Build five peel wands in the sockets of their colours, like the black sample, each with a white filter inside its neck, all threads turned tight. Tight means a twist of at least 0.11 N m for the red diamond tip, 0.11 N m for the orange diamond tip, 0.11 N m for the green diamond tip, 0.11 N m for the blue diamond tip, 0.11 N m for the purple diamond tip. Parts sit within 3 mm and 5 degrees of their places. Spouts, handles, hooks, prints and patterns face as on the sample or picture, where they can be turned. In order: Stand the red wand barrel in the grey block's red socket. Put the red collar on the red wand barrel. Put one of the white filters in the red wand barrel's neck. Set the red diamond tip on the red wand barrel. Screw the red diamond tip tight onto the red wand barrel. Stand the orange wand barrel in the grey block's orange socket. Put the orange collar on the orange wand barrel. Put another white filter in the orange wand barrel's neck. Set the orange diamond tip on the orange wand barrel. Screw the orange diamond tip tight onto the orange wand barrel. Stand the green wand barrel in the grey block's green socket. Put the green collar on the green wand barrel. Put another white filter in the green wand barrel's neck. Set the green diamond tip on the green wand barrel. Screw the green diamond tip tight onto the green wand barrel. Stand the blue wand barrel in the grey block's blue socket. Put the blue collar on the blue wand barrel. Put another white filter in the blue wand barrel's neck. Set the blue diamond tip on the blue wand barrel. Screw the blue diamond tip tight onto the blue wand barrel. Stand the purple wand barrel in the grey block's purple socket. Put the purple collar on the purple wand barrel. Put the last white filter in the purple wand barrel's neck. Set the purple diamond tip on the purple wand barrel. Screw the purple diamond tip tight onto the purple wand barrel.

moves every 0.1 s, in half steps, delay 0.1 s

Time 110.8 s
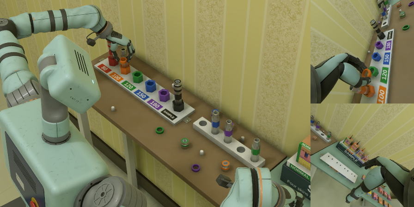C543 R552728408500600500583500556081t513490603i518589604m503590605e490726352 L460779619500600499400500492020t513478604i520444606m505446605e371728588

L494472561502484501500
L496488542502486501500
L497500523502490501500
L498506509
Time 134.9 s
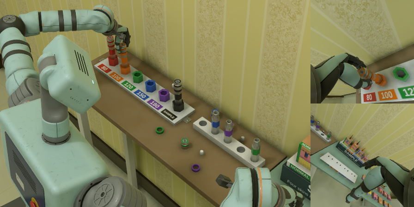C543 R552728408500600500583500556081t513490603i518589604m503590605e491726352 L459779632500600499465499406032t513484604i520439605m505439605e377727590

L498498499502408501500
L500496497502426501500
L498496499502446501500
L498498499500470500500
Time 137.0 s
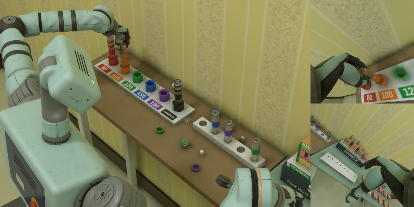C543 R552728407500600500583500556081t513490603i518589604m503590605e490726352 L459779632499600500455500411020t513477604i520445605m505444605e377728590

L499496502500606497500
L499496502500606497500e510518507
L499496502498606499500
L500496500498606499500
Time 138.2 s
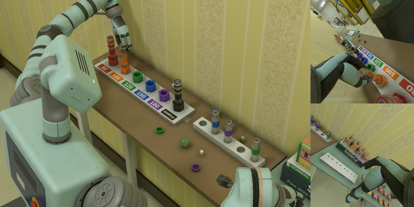C543 R552728408500600500583500556081t513490603i518589604m503590605e490726351 L459779632501600500443500582020t513477604i520445605m505444605e404742596

hold
L498496499499498502500t500493499i499504499m500504499
L498496499499496502500t500498500i500501500m500501500
L498496499500490500500t500501500i500499500m500499500
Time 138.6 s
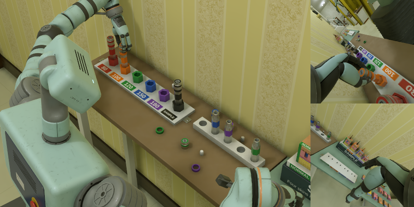C543 R552728408500600500583500556081t513490603i518589604m503590605e490726351 L459779632500600499443500582020t513478604i520445605m505444605e405742596

L497496498500484500500t500501500i500498500m500499500
L497496498500466500500t500502500i500498500m500498500e460512497
L497498498500444500500t500502500i500497500m500498500
L496498499500420500500t500503500i500497500m500496500
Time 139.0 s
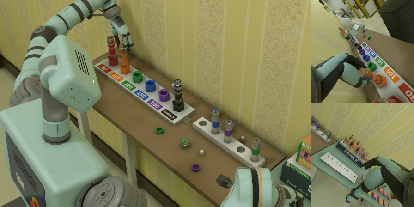C543 R552728408500600500583500556081t513490603i518589604m503590605e490726351 L459779632499600499427500568024t513479605i520442605m505442605e399743596

L497496500501402498500i500497500
L498496499501394498500e407444477
Re502498501 L500496497501394498500
L500498497501392498500i500499500
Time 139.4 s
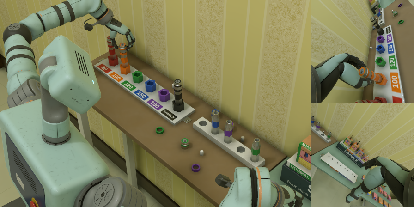C543 R551728408500600500583500556081t513490603i518589604m503590605e491726352 L458779632499600500400499502030t513482605i520439606m505439605e380736592

L500494497500392497500t500501500
L498500496498394499500
L498498499500394500500
L499498502501394498500
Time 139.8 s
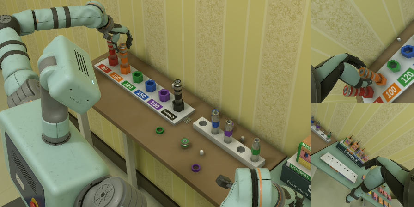C543 R552728407500600500583500556081t513490603i518589604m503590605e490726352 L458779631499600499429499429031t513482604i520438606m505438605e373725589

L499496502503392500500
L499496502502392501500
L500494500502396501500
L500496497502414501500
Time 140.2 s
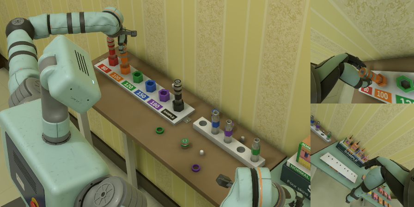C543 R552728408500600500583500556081t513490603i518589604m503590605e490726352 L459779632501600499502499400031t513483604i520438606m505438605e383731593

L500496497502440504500
L498496499500468503500
L496496499500488500500
L496498499
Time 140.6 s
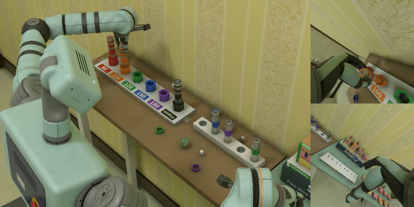C543 R552728408500600500583500556081t513490603i518589604m503590605e490726352 L459779632500600500539500408031t513483604i520438606m505438605e394734595

hold
hold
hold
L498498499500504500500t500495500i500506500m500506500
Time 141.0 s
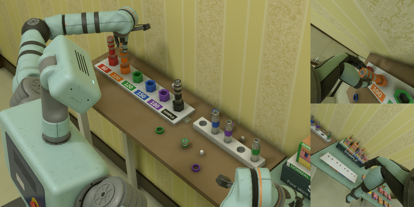C543 R552728408500600500583500556081t513490603i518589604m503590605e490726352 L459779632500600500540500408031t513483604i520438606m505438605e394734595

L498498499500506500500m500510500
L498496499500508500500t500495500i500506500m500505500
L498496499500514500500t500495500i500506500m500506500
L498498499500532500500t500497499i499502499m500501499
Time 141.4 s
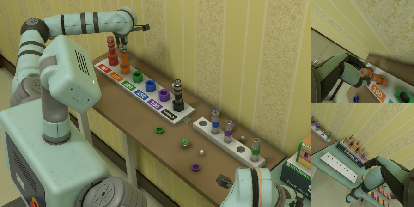C543 R552728408500600500583500556081t513490603i518589604m503590605e490726352 L459779632500600500534500406022t513479605i520444606m505445606e393734595

L496498499500550500500t500493498i499503499m500504498
L496498499498574499500t500492498
L498498499498594499500t500491498i499504499
L497496498500604500500t500491498i499505499m500504499
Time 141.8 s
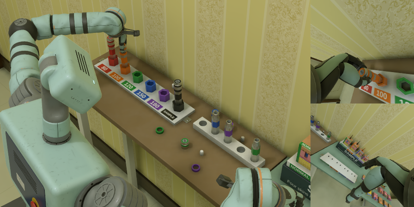C543 R552728408500600500583500556081t513490603i518589604m503590605e490726352 L459779632500600499490499401020t513478604i520444605m505446605e384733593

L497496498498606499500t500490497m500505498
L498498499498604499500
L499496502500604497500t499491498
L499496502500604497500
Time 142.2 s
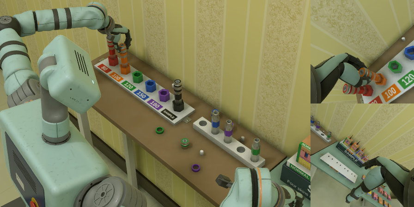C543 R552728408500600500583500556081t513490603i518589604m503590605e490726352 L459779631499600500428499430020t514477604i520444606m505446605e374727589

L499496502500604497500
L497496500500604497500
L498496499498606499500
L498496499500606500500
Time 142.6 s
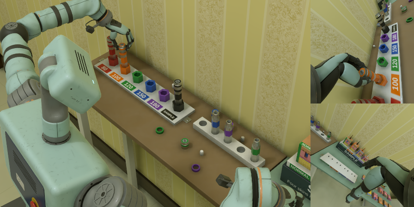C543 R552728408500600500583500556081t513490603i518589604m503590605e490726352 L459779632500600500400500501020t513478604i520444606m505446605e377734591

L500498497500602500500
L500496497500584500500
L500496497502562501500
L498496496503534502500
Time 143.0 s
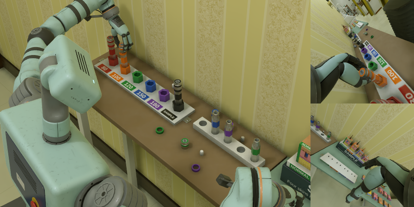C543 R552728408500600500583500556081t513490603i518589604m503590605e490726352 L459779632501600499430502571020t513478604i520444606m505446605e397744595

hold
Lt498494498i500504499m500503499
hold
L498496499
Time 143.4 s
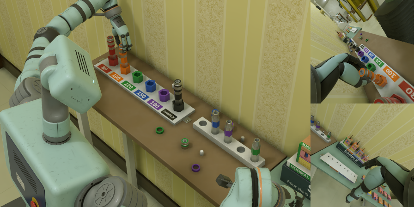C543 R552728408500600500583500556081t513490603i518589604m503590605e490726351 L459779632500600500437500578020t513478604i520444606m505445605e402743596

hold
Lt500497500i500502500m500502500
L498496499500498500500t501500500i499500500m500500501
L498496499500492500500t500501500i500499500m500499500
L497496498500488500500t500501500i500498500m500498500
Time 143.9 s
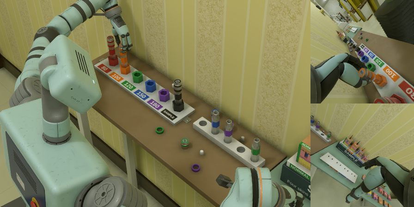C543 R552728408500600500583500556081t513490603i518589604m503590605e490726351 L459779632500600500437500577021t512479604i520444606m505445606e402743596

L497496498500476500500t500502500i500497500m500497499
L496498499500454500500t500503500i500497500m500497500
L498498499500432500500i500496500m500497500e424484490
L498496499500412500500m500497500
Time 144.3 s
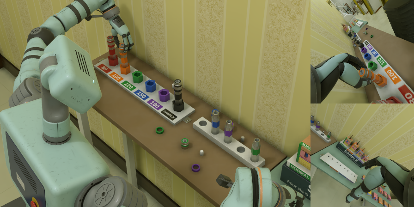C543 R552728408500600500583500556081t513490603i518589604m503590605e490726352 L459779632500600500422500562027t512481604i520441606m505442605e394743595

L497496498501400498500i500497500
L497498498501398498500i500499500m500498500
L498498499501398498500
L501496498500398497500
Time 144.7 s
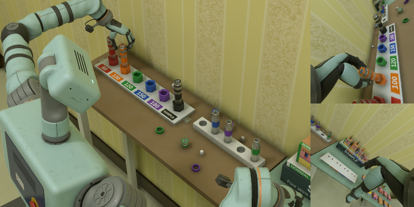C543 R552728408500600500583500556081t513490603i518589604m503590605e490726351 L458779632499600500400499496031t512483604i520438606m505439605e377734591

L500496497500398497500
L500498497500398500500
L498496499500396500500
L499496502501396498500
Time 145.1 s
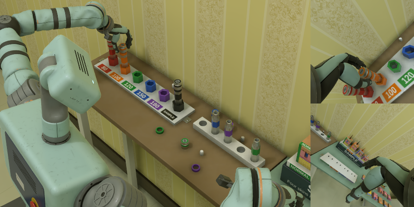C543 R552728407500600500583500556081t513490603i518589604m503590605e490726352 L459779631499600499431499428032t512483604i520438606m505439606e374726589

L499496502503396500500
L497496500502396501500
L498496499502408501500
L500496500500428503500
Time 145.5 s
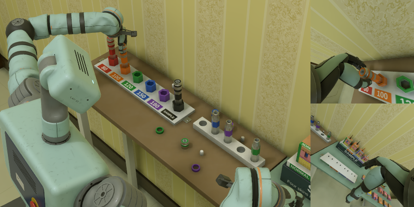C543 R552728408500600500583500556081t513490603i518589604m503590605e490726352 L459779632501600500493500400032t512483604i520438606m505439606e385733593

L498496499500454503500
hold
hold
hold
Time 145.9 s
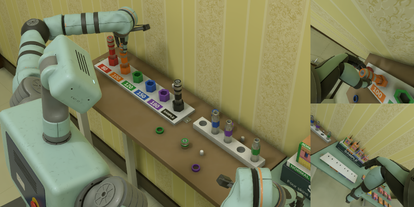C543 R552728408500600500583500556081t513490603i518589604m503590605e490726351 L459779632500600501538500407032t512483604i520438606m505439606e393735595

L498498499
Lt500494500i500507500m501505500
L498498499500502500500t500490500
L498498499500506500500t500495500i500507499m500506499
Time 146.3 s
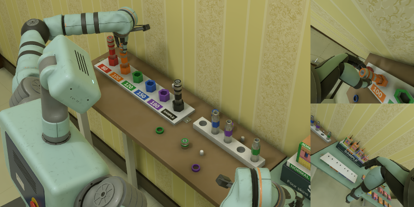C543 R552728408500600500583500556081t513490603i518589604m503590605e490726351 L459779632500600500538500407030t512482604i520439606m505439606e394735595

L498498499500512500500t500501500i500504500m500506500
L497498500500524500500t501498499i499503499m500501499
L497498500500540500500t501492498i499504499m500501499
L498498499498562499500t501487497i499505498m500502498
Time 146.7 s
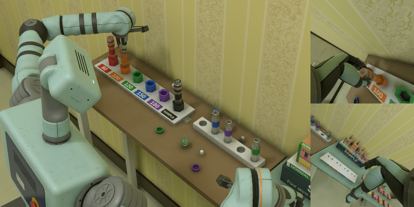C543 R552728407500600500583500556081t513490603i518589604m503590605e490726351 L459779632500600501531501405023t512480605i521444606m505445606e391735595

L498498499498584499500
L496498499498600499500t500488497i499506498m500503499
L496496499498606499500
L498498499500606497500
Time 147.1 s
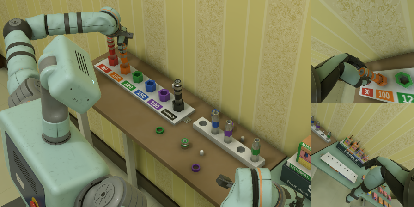C543 R552728407500600500583500556081t513490603i518589604m503590605e490726351 L459779632499600499469499405020t513477604i520444605m506444605e379731591

L500496500500606497500i499507498
L499496502500604497500
L499496502500604497500
L497496500500604497500e531548521
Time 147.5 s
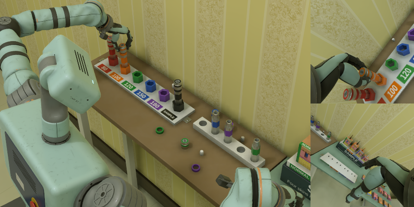C543 R552728408500600500583500556081t513490603i518589604m503590605e490726352 L459779632499600500411499455020t512477604i520444605m506444605e373728589

L498496499501604498500
L500496497501606498500
L500496497500606500500
L500496497500594500500
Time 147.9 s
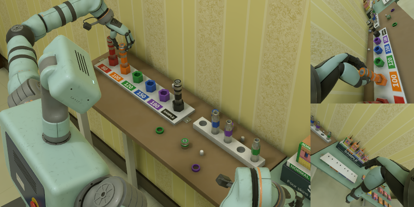C543 R552728408500600500583500556081t513490603i518589604m503590605e490726352 L459779632501600500405501532020t512477604i520444605m506444605e384740593

L500496497502574501500
L500496497503546502500
L497496498502520501500
hold
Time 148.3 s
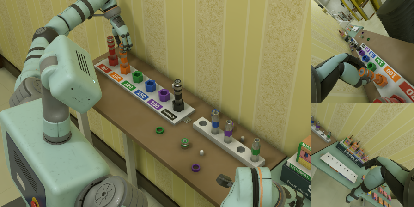C543 R552728408500600500583500556081t513490603i518589604m503590605e490726352 L459779632501600500436501577020t512477604i520444605m506444605e401743596

L497496498500500503500
Lt500491498i500506499
Lt500493498m500502499
L498496499500498500500t500496500i500503500m500501500
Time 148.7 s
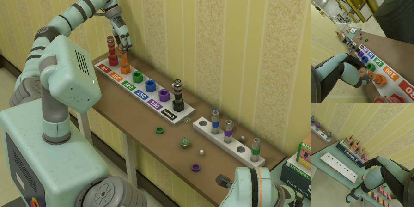C543 R552728408500600500583500556081t513490603i518589604m503590605e490726351 L459779632500600500438500578020t512477604i520444605m506444605e403743596

L498496499500496500500t500499500i499500500m500501500
L497496498500494500500t500501500i499499500m500499500
L497496498500490500500t500501500i499498500m500498500
L498496499500474500500t500502500i500498500m500497500
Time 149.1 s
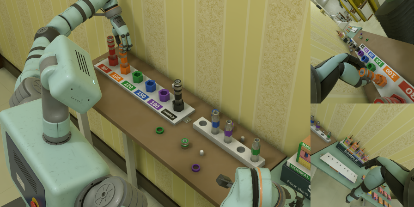C543 R552728408500600500583500556081t513490603i518589604m503590605e490726352 L459779632500600499436500577023t512479605i520443606m506443605e402743596

L498496499500454500500t500502500i500497500m500497500
L496498499500432500500t500503500
L496498499501412498500t501503500i500498500m500498500
L497496498501402498500e410452477
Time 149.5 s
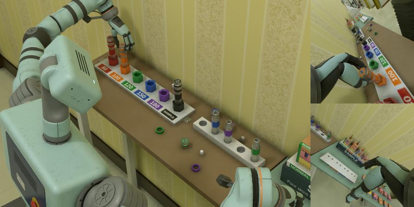C543 R552728408500600500583500556081t513490603i518589604m503590605e490726352 L459779632499600499414500551028t512481604i520440606m506440605e390743595

Re504500501 L500496497501398498500
L498496499501396498500
L500502497498398499500
L501496498500400500500
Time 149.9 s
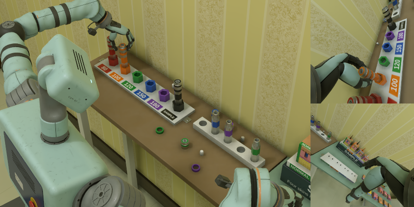C543 R551728407500600500583500556081t513490603i518589604m503590605e491726351 L458779632499600500403499478031t512483605i520439606m506439605e374731590

L500498497500398500500i500499500
L498496499501398498500
L497494500502396497500
L499496502503396500500
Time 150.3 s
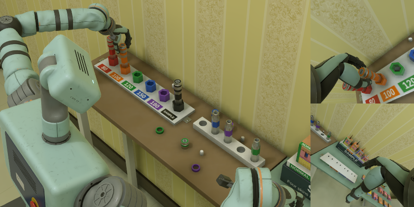C543 R552728408500600500583500556081t513490603i518589604m503590605e491726352 L459779632499600499445499417031t513483605i520438606m506439605e375727590

L500498500502396501500
L500496500502408501500
L498496499500430503500
L497498498500456503500
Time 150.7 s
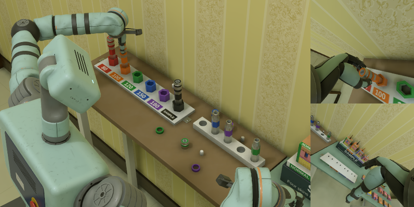C543 R552728408500600500583500556081t513490603i518589604m503590605e491726352 L459779632501600500516500401032t513483605i520438606m506439605e388734594

L498496499502480501500
hold
hold
hold
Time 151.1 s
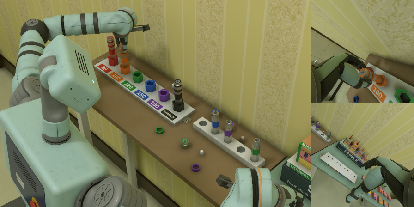C543 R552728407500600500583500556081t513490603i518589604m503590605e491726351 L459779632500600501536501407032t513483605i520438606m506439605e393735595

L498498499498502499500t500495500i500507499m500505500
L498498499498506499500m500510500
L496498499500510500500t500495500m500505500
L496498499500514500500t500495500i500505500m500505500
